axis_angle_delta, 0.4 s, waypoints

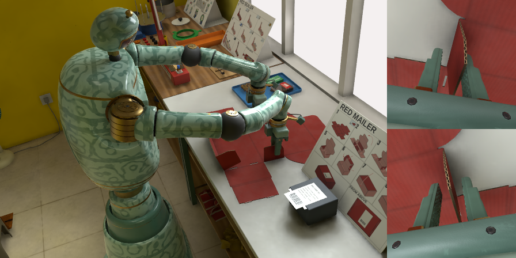R 590 -137 834, -8 -1 -100, -5 -100 1, 28. L 602 107 833, -11 -1 -99, -5 -100 1, 25. Base. Camera 109 -1281 1845, 12 81 -58, 96 -24 -13

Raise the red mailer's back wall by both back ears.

right position: 0.0 0.1 -0.1; rotation: 0.23 0.96 0.18 0.1; gripper: 0.0
left position: 0.0 0.0 -0.1; rotation: -0.37 -0.78 0.50 0.1; gripper: 0.0
base: 0.0 0.0 0.0
